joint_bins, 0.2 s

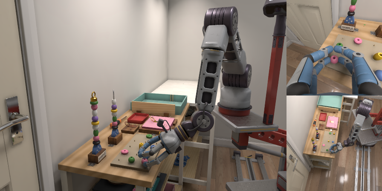R joints -50 49 114 -117 48 -108, 824 371 824, 84 -3 -54, -4 -100 -1, 0, tips 18 -9 144, 18 7 143, -18 17 147, -18 -18 147. Torso joints 381. Base. Camera 899 1131 1243, -9 -97 -24, -100 10 -1

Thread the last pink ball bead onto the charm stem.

128 122 130 131 126 124 0 128 128 128 128 128 128 128 128 128 128 128 128 128 128 128 128
